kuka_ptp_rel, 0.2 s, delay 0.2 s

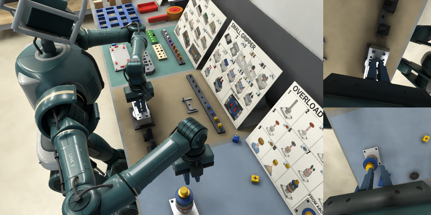R joints 118 87 -110 112 -86 97 -66, 361 -432 175, 0 0 -100, 100 1 0, 20. L joints 78 15 -88 120 -100 96 16, 290 -2 91, -1 1 -100, -100 -2 1, 7. Torso joints 411. Base. Camera 200 -889 938, 14 71 -69, 96 -26 -7

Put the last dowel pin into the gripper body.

R: PTP_REL {A1 -0.03, A2 -0.04, A3 -0.02, A4 -0.08, A5 0.00, A6 -0.04, A7 -0.04}
L: PTP_REL {A1 -0.51, A2 0.01, A3 -0.65, A4 -0.28, A5 -0.81, A6 -0.47, A7 -0.21}
L: GRIP(0.0)
